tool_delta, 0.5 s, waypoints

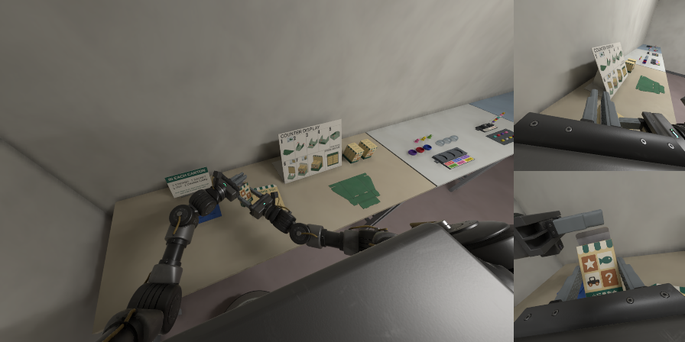R -50 651 430, -77 4 64, 64 17 75, 60. L -62 578 473, 62 21 75, 75 11 -65, 9. Base. Camera 1634, 0 75 66, 100 0 0

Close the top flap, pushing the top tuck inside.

R500500500500500500497 L494504500500500515504
